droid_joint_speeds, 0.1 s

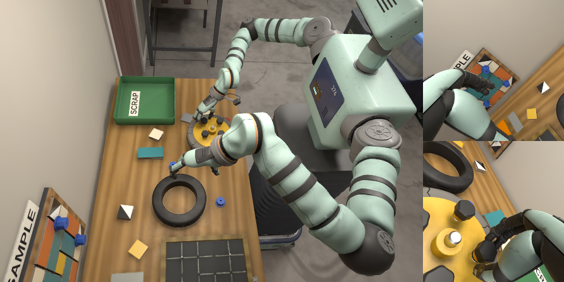R joints 47 53 -65 118 55 -73 75, 422 -123 1008, -2 0 -100, 91 42 -2, 32, tips 12 17 104, 20 61 105, 5 62 105. L joints 78 79 -51 109 108 -97 79, 487 277 1311, 0 0 -100, -100 0 0, 81, tips 13 10 103, 20 -89 104, 5 -89 105. Torso joints 409. Base. Camera 523 581 1898, -11 -55 -83, -99 7 9

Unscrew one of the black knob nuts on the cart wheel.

[-0.14, -0.78, 0.21, -0.09, 0.38, -2.48, 2.74, 0.61, 0.000, 0.000, 0.000, 0.000, 0.000, 0.000, 0.000, 0.000, 0.000, 0.00, 0.00, 0.00, 0.00, 0.00, 0.00, 0.00, 0.00, 0.000, 0.000, 0.000, 0.000, 0.000, 0.000, 0.000, 0.000, 0.000, 0.000, 0.000, 0.000, 0.00]
